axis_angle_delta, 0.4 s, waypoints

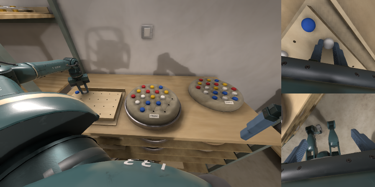R 323 -141 272, 0 0 -100, 0 -100 0, 110. L 282 687 55, -1 0 -100, 92 -39 -1, 26. Base. Head 36 40. Camera 98 51 478, 62 45 -64, 59 -80 0

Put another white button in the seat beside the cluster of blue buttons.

left position: 0.2 -0.7 6.0; gripper: 0.0
